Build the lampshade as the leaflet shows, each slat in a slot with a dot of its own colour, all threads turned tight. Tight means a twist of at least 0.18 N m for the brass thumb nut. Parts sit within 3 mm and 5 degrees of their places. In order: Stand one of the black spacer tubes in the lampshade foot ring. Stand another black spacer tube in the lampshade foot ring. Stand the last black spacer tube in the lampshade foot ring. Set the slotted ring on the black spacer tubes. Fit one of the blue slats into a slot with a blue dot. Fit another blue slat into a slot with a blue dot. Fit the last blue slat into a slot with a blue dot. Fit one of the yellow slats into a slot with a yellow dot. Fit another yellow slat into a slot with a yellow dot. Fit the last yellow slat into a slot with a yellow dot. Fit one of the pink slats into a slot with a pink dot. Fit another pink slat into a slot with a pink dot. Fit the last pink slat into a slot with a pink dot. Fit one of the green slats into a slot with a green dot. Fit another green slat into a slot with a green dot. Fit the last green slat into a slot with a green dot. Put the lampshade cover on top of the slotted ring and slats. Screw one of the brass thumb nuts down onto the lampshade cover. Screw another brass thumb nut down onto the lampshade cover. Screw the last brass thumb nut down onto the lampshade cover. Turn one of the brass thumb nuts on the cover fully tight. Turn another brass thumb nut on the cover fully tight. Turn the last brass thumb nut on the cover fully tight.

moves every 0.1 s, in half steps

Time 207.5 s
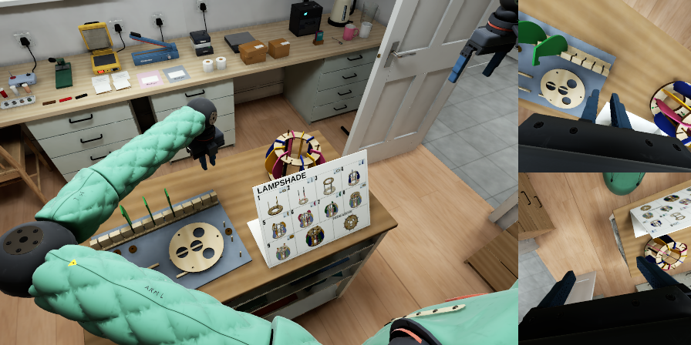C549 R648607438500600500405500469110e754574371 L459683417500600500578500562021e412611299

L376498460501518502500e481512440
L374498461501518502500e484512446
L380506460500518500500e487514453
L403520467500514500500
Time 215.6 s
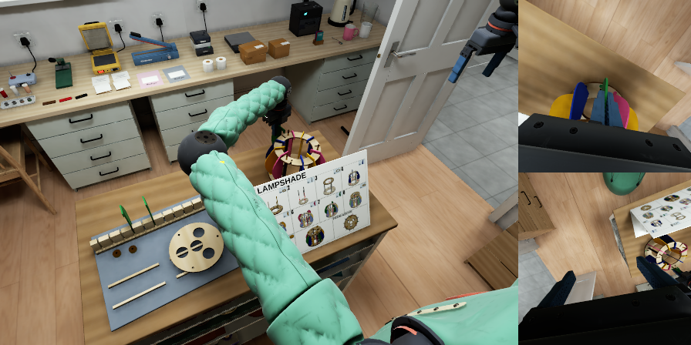C549 R649607438500600500405500469110e754573371 L522706485501600499578499563003e469624372

hold
hold
hold
hold
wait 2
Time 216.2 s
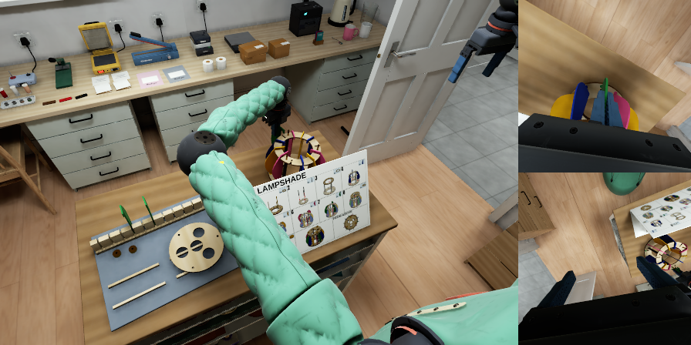C549 R649607438500600500405500469110e754573371 L522706485501600499578499563003e469624372

hold
L501498493501500502500
L502498490502500504500
L506500489502500504500
L509500485
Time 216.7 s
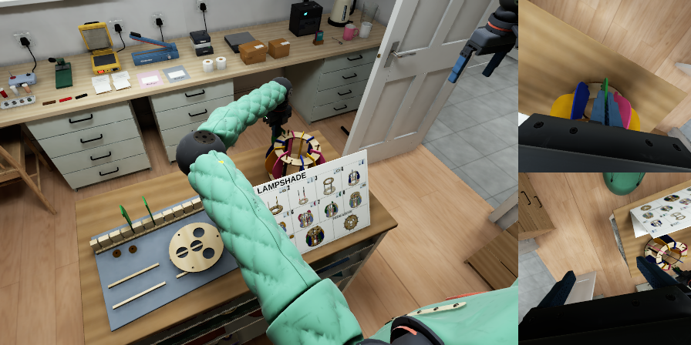C549 R649607438500600500405500469110e754573371 L522707484500600500578500563003e468623371

L511502482501500502500
L512502479
L512504479
L509506482
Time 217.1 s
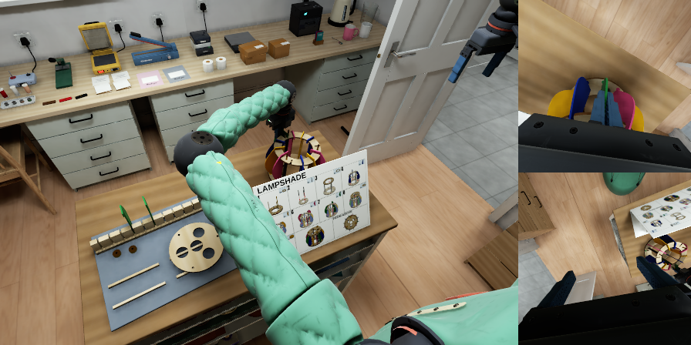C549 R649607438500600500405500469110e754573371 L525708481499600501578501563003e467623370

L506506489
L502506495
L498504496
L498500496e516508510
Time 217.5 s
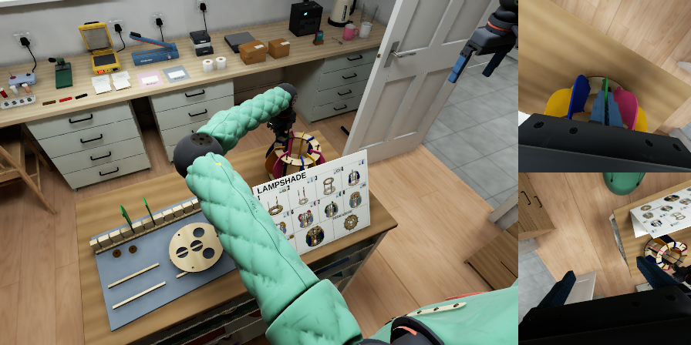C549 R649607438500600500405500469110e754573371 L526710480499600500578501563003e467624370

Le518508509
hold
hold
L499500498
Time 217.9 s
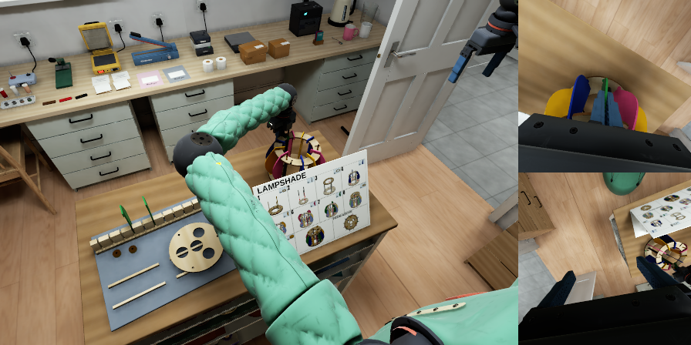C549 R649607438500600500405500469110e754573371 L526710480499600501578501563003e467623370

L499504498
L498506496
L498504496
hold
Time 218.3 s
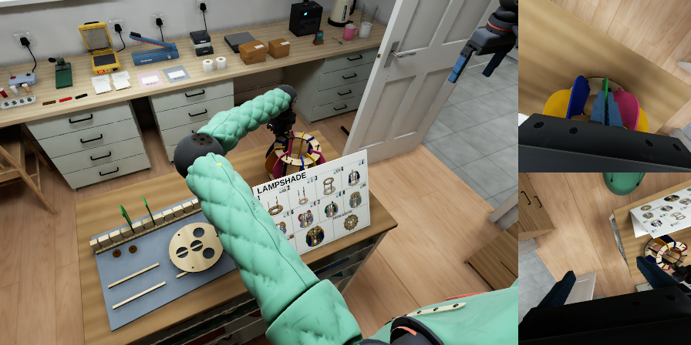C549 R649607438500600500405500469110e754573371 L526711480499600500578501563003e467624370

hold
hold
L498496496500500500515
hold
hold
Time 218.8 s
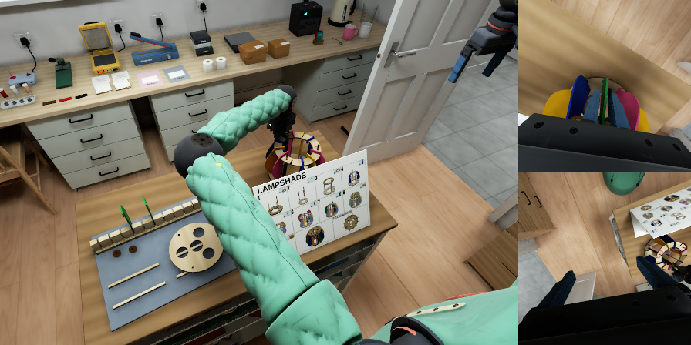C549 R649607438500600500405500469110e754573371 L526711480499600500578501563018e467624370

hold
L499498498
hold
hold
hold
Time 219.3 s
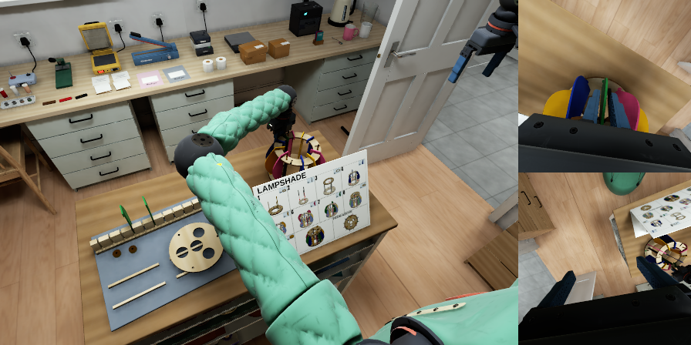C549 R649607438500600500405500469110e754573371 L526712480499600500578501563018e467625371

L500474496
L498448496e511482506
L498414496e508466503
L495394494e508458503
